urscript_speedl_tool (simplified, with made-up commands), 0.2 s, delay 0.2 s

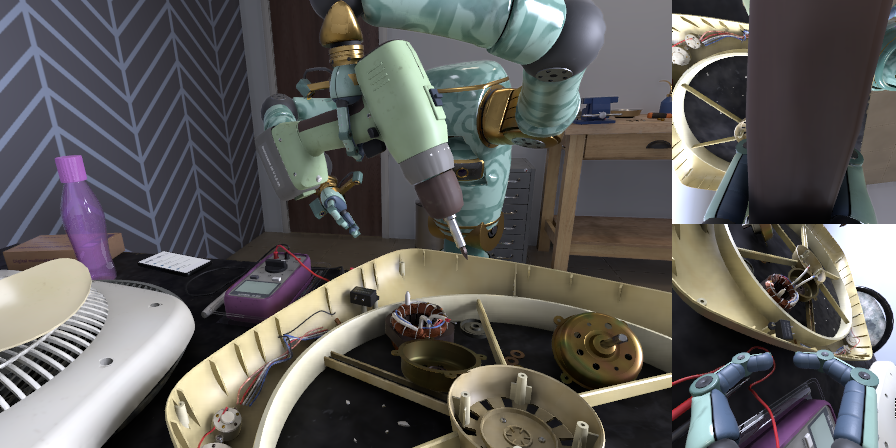R 13 209 603, 35 50 -79, -47 -64 -61, 13, tips 0 -13 83, 0 11 83. L 21 65 459, 7 100 -2, 54 -2 84, 0, tips 0 8 91, 0 4 94. Camera 323, -2 31 95, 100 5 0

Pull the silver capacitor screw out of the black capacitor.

right: speedl(in_tool([0.004, 0.001, -0.005, 0.21, -0.22, -0.59]), a=5)
right: rq_move(246)
right: set_thumb([0.000, 0.008, 0.006])
right: set_index([0.000, 0.022, 0.009])
left: speedl(in_tool([-0.109, -0.022, 0.019, 0.11, -0.41, 0.57]), a=5)
left: rq_move(255)
left: set_thumb([0.000, 0.000, 0.000])
left: set_index([0.000, 0.000, 0.000])
